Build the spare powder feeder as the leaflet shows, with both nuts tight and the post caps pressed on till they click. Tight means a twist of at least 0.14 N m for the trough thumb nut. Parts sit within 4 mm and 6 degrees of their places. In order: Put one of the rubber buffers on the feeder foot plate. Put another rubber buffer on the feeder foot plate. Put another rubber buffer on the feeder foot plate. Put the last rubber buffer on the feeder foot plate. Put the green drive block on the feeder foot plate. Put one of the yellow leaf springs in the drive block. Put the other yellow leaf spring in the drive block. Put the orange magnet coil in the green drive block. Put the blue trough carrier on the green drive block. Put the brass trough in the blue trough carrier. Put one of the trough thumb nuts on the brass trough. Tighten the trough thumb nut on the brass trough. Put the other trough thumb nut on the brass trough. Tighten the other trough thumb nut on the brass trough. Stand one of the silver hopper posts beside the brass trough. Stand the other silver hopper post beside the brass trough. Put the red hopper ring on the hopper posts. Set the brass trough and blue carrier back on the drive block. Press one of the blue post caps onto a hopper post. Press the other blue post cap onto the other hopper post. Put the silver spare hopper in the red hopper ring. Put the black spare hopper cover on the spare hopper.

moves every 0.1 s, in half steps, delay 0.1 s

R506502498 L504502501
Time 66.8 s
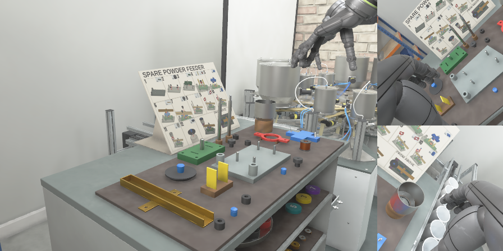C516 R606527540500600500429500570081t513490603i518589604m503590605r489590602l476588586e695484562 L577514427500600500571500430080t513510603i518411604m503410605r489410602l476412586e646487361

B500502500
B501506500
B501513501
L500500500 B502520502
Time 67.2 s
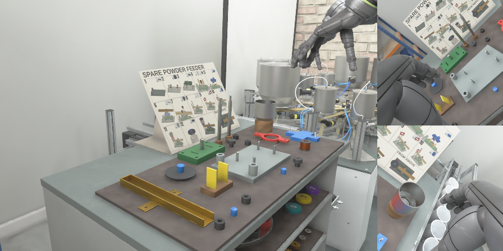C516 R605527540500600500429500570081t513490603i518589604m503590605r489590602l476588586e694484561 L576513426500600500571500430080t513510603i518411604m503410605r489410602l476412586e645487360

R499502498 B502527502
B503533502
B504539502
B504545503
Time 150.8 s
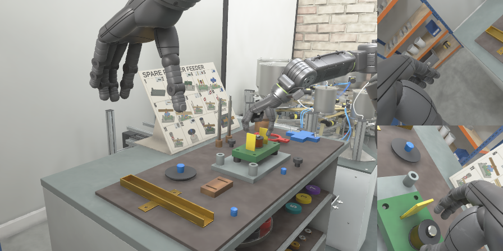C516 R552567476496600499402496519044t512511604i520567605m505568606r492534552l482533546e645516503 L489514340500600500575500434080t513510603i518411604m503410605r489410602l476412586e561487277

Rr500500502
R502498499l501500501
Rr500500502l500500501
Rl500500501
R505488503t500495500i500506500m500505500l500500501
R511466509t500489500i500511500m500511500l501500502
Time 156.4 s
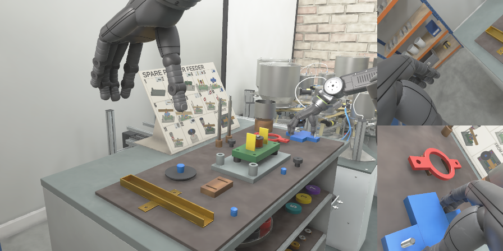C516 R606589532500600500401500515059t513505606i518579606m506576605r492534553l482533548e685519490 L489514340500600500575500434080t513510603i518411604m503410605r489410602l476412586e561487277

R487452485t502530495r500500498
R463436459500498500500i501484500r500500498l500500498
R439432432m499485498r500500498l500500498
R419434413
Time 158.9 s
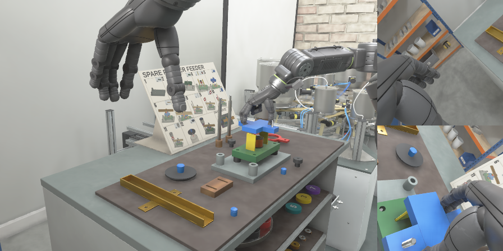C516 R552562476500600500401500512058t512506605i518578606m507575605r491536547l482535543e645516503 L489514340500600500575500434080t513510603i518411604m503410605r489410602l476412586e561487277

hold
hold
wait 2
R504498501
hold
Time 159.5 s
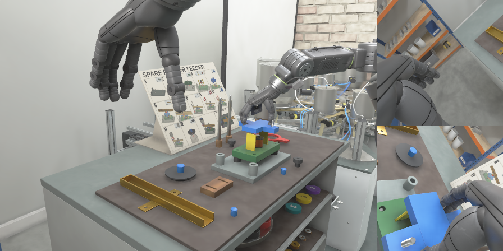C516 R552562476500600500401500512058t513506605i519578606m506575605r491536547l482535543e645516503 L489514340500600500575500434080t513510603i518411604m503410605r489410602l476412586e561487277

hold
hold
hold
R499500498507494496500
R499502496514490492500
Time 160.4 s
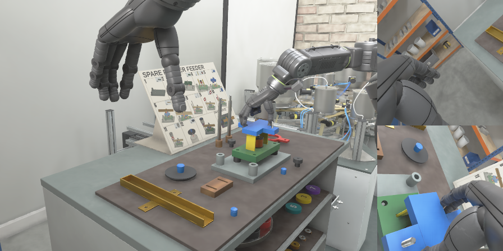C516 R551564476505600506400504507059t513506605i519579606m506575605r491536547l482535543e641515503 L489514340500600500575500434080t513510603i518411604m503410605r489410602l476412586e561487277

R502506499
hold
R502500499499500502500
R502500499497500505500
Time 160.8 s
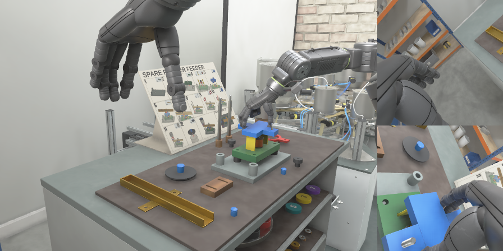C516 R551565476505600506400504507058t513506605i519578606m506575605r491536547l482535543e641516503 L489514340500600500575500434080t513510603i518411604m503410605r489410602l476412586e561487277

R504502501493500506500
R504504501490500509500
R504508501
R504512499
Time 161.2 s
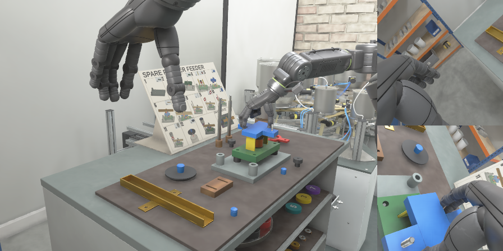C516 R551565476501600502400501507058t513506605i519578606m506575605r491536547l482535543e644517503 L489514340500600500575500434080t513510603i518411604m503410605r489410602l476412586e561487277

hold
hold
hold
hold
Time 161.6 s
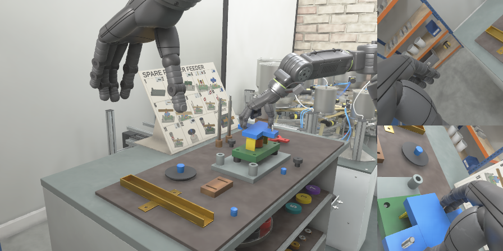C516 R551565476500600502400500507058t512506605i519578606m505575605r491536547l482535543e644517503 L489514340500600500575500434080t513510603i518411604m503410605r489410602l476412586e561487277

R503484503
R502458501
R502424501e504462499
R502402499i503485501
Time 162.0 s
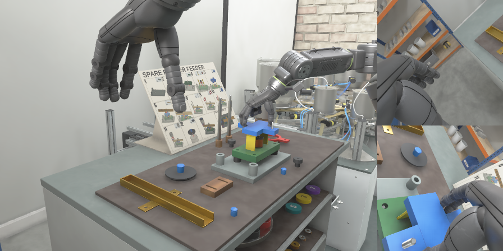C516 R551561476500600502400500507059t512506605i519578606m505575605r491536547l482535543e644515503 L489514340500600500575500434080t513510603i518411604m503410605r489410602l476412586e561487277

R503404497
R503420497
R502450499
hold
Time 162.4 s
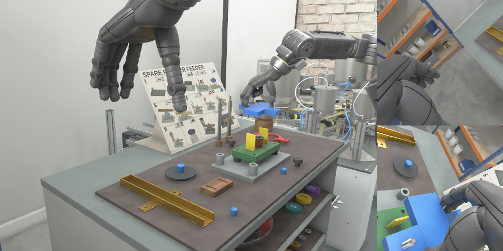C516 R552548476500600502400500507059t512506605i519579606m506575605r491536547l482535543e644510503 L489514340500600500575500434080t513510603i518411604m503410605r489410602l476412586e561488277

hold
hold
hold
R504518499498502501500
R504540499498504501500
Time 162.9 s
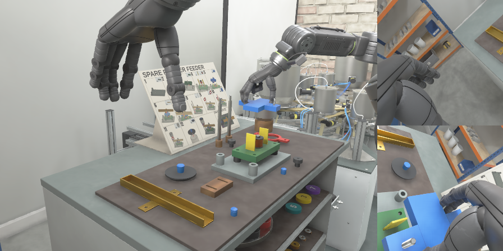C516 R551546476500600502400500507059t512506605i519579606m506575605r491536547l482535543e644509503 L489514340500600500575500434080t513510603i518411604m503410605r489410602l476412586e561488277

R504562501498506501500
R504572501498506501500
R504568501498506501500
R504558499
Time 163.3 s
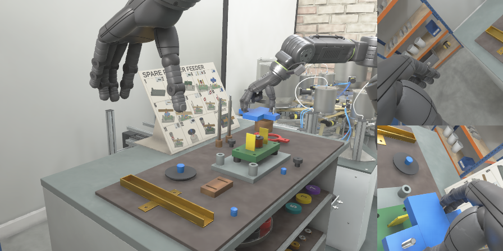C516 R552554476500600501400500509059t512506605i519579606m506575605r491536547l482535543e645512503 L489514340500600500575500434080t513510603i518411604m503410605r489410602l476412586e561488277

R504538499
hold
hold
hold
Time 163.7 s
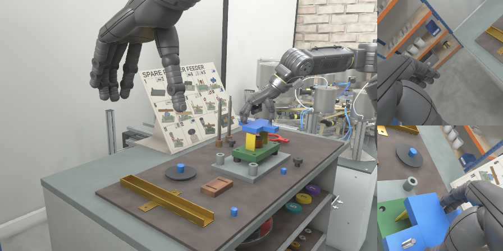C516 R552562476500600500401500511059t512506605i519579606m506575605r491536547l482535543e645516503 L489514340500600500575500434080t513510603i518411604m503410605r489410602l476412586e561488277

hold
R502498499492498507500
R502500501485496513500e527506498
R502502501485496513500t504530496i503486501m497486499
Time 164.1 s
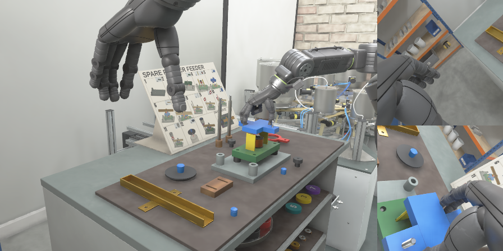C516 R552563476497600496401498510059t512506605i519579606m506575605r491536547l482535543e646517503 L489514340500600500575500434080t513510603i518411604m503410605r489410602l476412586e561487277

R502504501
R502508499
R502510499
hold
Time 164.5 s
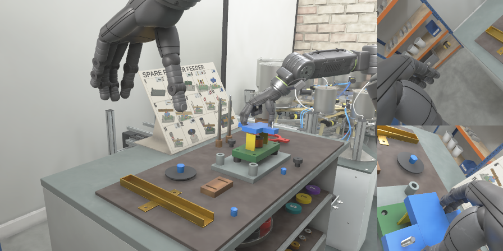C516 R552564476494600492401495509059t514506605i519579606m505575606r491536547l482535543e648518503 L489514340500600500575500434080t513510603i518411604m503410605r489410602l476412586e561487277

R500502500
R501500498502500499500
R501500498503500497500
R501502498507500494500
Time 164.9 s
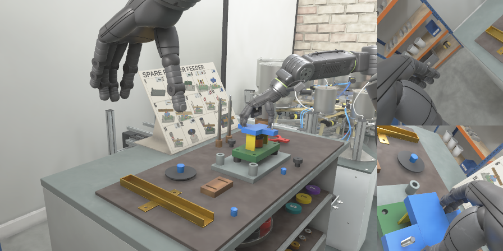C516 R551564476494600493401495509059t514506605i519579606m505575606r491536547l482535543e648518503 L489514340500600500575500434080t513510603i518411604m503410605r489410602l476412586e561487277

R499504498510500493500
R499508498508500493500t501530495i503485500m497485498
R501510498
R502508499
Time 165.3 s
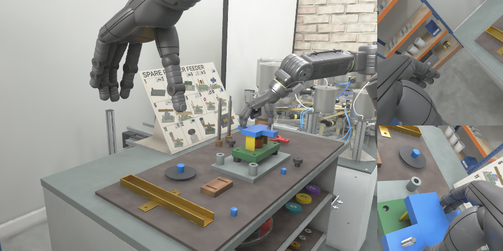C516 R551566476498600498400499509059t513506605i520579606m505575606r491536547l482535543e645518503 L489514340500600500575500434080t513510603i518411604m503410605r489410602l476412586e561487277

hold
hold
R502502499
Li501500500r500507501l500501501
Lm501500500r500532497l501517506
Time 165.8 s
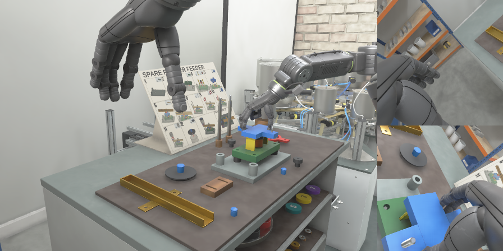C516 R551566476499600498400499509059t513506605i520579606m506575606r491536547l482535543e645518503 L489514340500600500575500434080t513510603i518411604m503410605r489410602l476412586e561487277

Li502500500m502500500r501553476l505544499
Lr502546460l506552476
Lr501522459l504535460
Ll501511469
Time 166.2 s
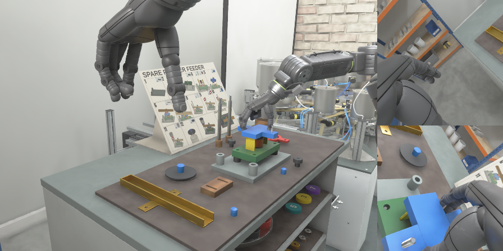C516 R551566476499600498400499509059t513506605i520579606m505575606r491536547l482535543e645518503 L489514340500600500575500434080t513510603i520411604m505410605r491466572l482464575e561487277

Lr500500493l500499486
Lr500500498l500499496
Rt501515499i501493500m498492499 Lr500500498l501500497
R502500501t501500500i500499500m500499500
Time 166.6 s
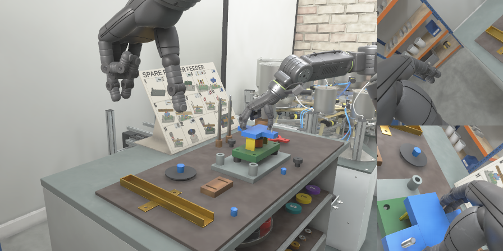C516 R551566476499600498400499509059t513505605i520579606m506575606r491536547l482535543e645518503 L489514340500600500575500434080t513511603i520411604m505410605r491466557l482467551e561487277

Rt500499500i500501500m500501500
Rt500499500i501502500m500502500
Rt500499500i501503500m499503500
Rt500499500i501503500m499503500
R502484499t500493500i500506500m499509500r500500502l500499503
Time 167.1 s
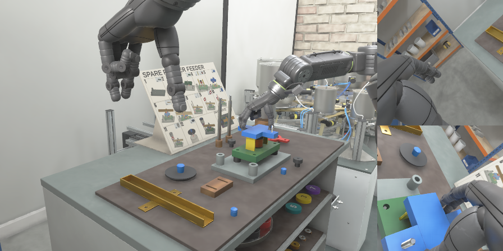C516 R551566476499600498400499509064t512502605i520581605m506577605r491536547l482535543e645518503 L489514340500600500575500434080t513511603i520411604m505410605r491466555l482467550e561487277

R502458499t500491500r500499503
R507426504500498500500i500501500m500504500r500498506l501498505
R519400515500494500500t500498500i500498501r500500504l500499503e522458498
R539406534500486500500r500500503l500500502e553460495
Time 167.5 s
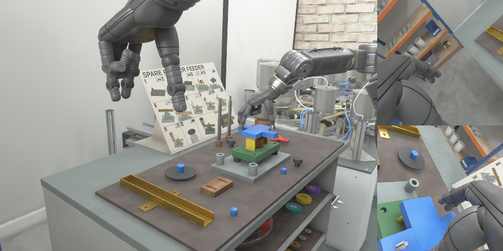C516 R551561476499600498400499509079t512494605i520587605m505585606r492534550l482534546e646516503 L489514340500600500575500434080t513511603i520411604m505410605r491466555l482467550e561487277

R564440563500476500500r500500502l500500501
R585482584500466500500i500499500l500500501
R596510595500462500500r500500502
R600524600500460500500l500500501
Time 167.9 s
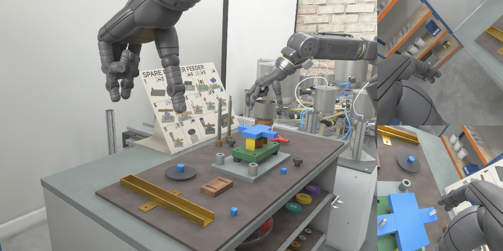C516 R561550486499600498400499495078t512494605i520584606m505585606r492534554l482534548e661513501 L489514340500600500575500434080t513511603i520411604m505410605r491466555l482467550e561487277

R600530600500460500500r500500501
R599532598500460500500
R599532598500460500500
R599532596500460500500
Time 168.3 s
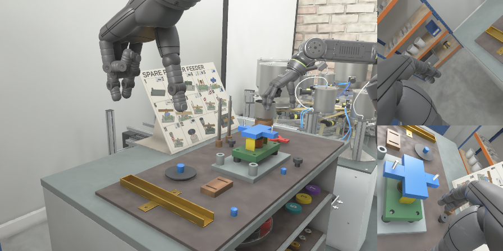C516 R577555502499600497404498473078t512494605i520584606m505585606r492534555l481534549e673516497 L489514340500600500575500434080t513511603i520411604m505410605r491466555l482467550e561487277

R597532597500460500500
R588530587502464499500
R573524571502470499500
R549516548502480499500e499498502
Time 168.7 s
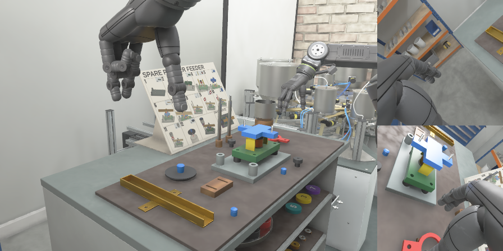C516 R593560518499600497412498453078t512494605i520584606m505585606r492534555l481534549e676517496 L489514340500600500575500434080t513511603i520411604m505410605r491466555l482467550e561487277

R528508525e497496503
Re497494503
hold
hold
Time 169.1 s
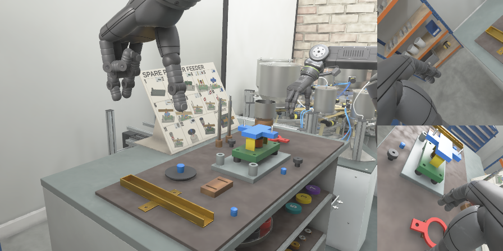C516 R597562522499600497415498448078t512494605i520584606m505585606r492534555l481534549e676517496 L489514340500600500575500434080t513511603i520411604m505410605r491466555l482467550e561487277

hold
hold
L500502500502502499500
L495512504507508496500
L487526512514516492500e465538494
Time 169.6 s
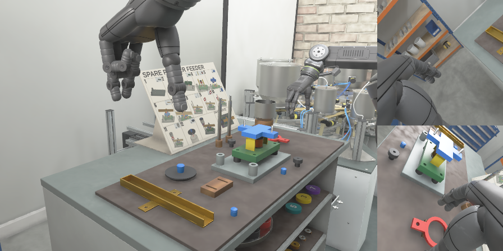C516 R597562522500600497415498448078t512494605i520584606m505585606r492534555l481534549e676517496 L489514340500600500575500433080t513511603i520411604m505410605r491466555l482467550e560488277

L480542523521526488500e441564492
L472556541527538484500e418582497
L467568566530550481500e395594510
L465576596532562482500e374594531
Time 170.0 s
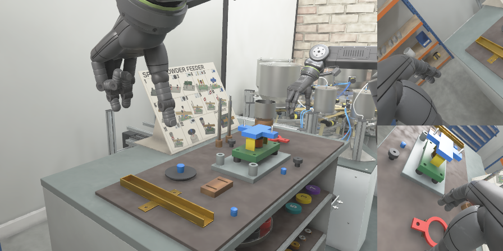C516 R598562522500600497415498448078t512494605i520584606m505585606r492534555l481534549e676517496 L487519344507599509566503425080t513511603i520411604m505410605r491466555l482467550e553496276

L470576627533574484500e355594555
L479568656531582491500e346578580
L491556678526590497500
L505542690518592505500
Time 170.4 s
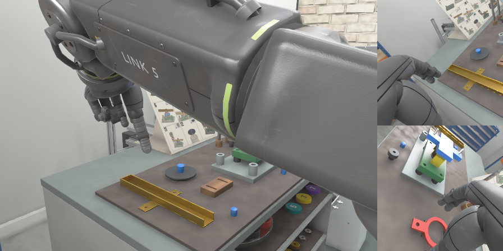C516 R597562522500600497415499448078t512494605i520584606m505585606r492534555l481534549e676517496 L481533366524594522528515405080t513511603i520411604m505410605r491466555l482467550e524513288

L516528689512592513500
L523514681507588523500
Re499500502 L526502661502580529500e416420656
L523490637497572534500e446380643
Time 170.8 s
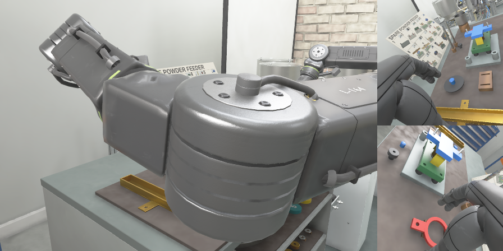C516 R597562522500600497415499448078t512494605i520584606m505585606r492534555l481534549e676517496 L483538393529595515482521404080t513511603i520411604m505410605r491466555l482467550e507516307

L515480610493562540500e471350629
L504472584489552543500e487364620
L496468559490538538500e503394595
L495474539492528529500e508426571
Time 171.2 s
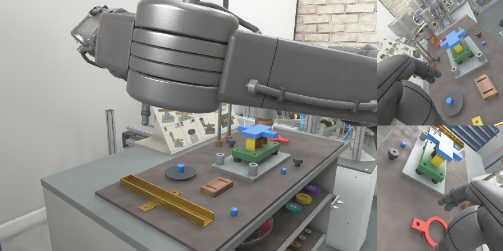C516 R598562523500600497415498448078t512494605i520584606m505585606r492534555l481534549e676517495 L485535414512599503442510419080t513511603i520411604m505410605r491466555l482467550e500495333

L495480524496518522500e508450548
L497488511e506472527
hold
hold
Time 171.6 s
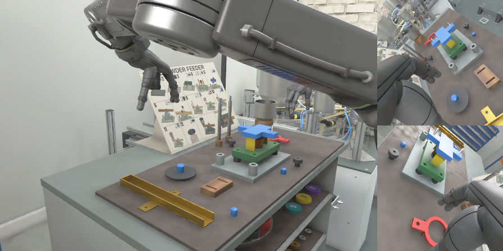C516 R598562523500600497415498448078t512494605i520584606m505585606r492534555l481534549e676517495 L484532419501600500433501425080t513511603i520411604m505410605r491466555l482467550e501489338

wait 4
L503498495
hold
hold
hold
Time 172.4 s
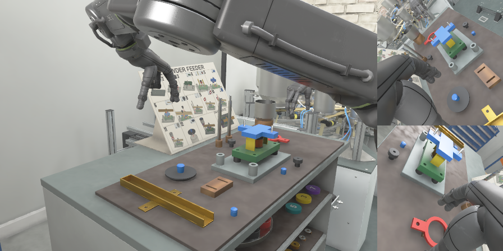C516 R597562523500600497415498448078t512494605i520584606m505585606r492534555l481534549e676517495 L484532419500600500433500425080t513511603i520411604m505410605r491466555l482467550e501488338

L501524498t500499500i500503501m500501500
L501554498t500494501i500509501m500507500e487534500
L501590498t500489501i500514501m500512500
L501612496t500485501i500512500m500512500
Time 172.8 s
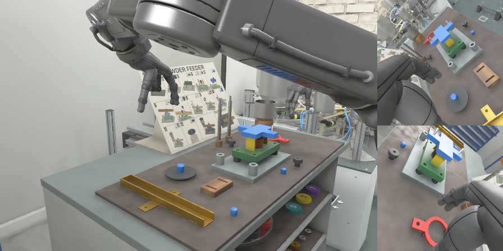C516 R598562523500600497415498448078t512494605i520584606m505585606r492534555l481534549e676517496 L484537419500600500433500425078t513507604i520418606m505415605r491466555l482467550e500492337

L501628496t500487500i500510500m500512500
L501634496t500495500i500504500m500505500
L501634498t500495500i500504500m500505500
L501628498t500494500i500501500m500502500
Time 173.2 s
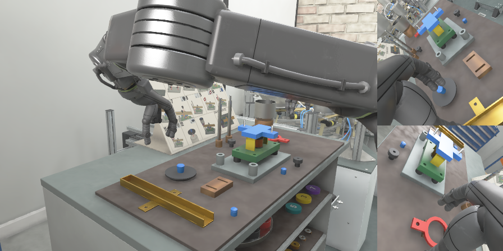C516 R597562522500600497415498448078t512494605i520584606m505585606r492534555l481534549e676517495 L484558419500600500433500426053t513494604i520429606m505427605r491466555l482467550e498502338

L501608498t501481498i500507499m500507499r500500498l500500498
L503584497t500498500i500501500m500502500r501500500l500500499
L503550497t500504500r500500501
Ll500500501
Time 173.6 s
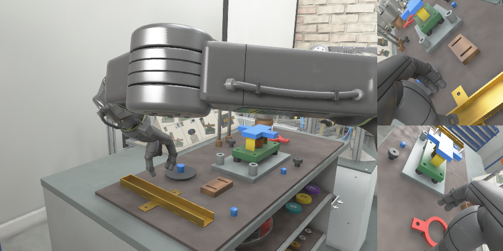C516 R597562523500600497415498448078t512494605i520584606m505585606r492534555l481534549e676517495 L484575419500600500433500425039t513484604i520433605m505432605r492467555l482467549e496509339

L501506498
hold
hold
L499514498
L499530498
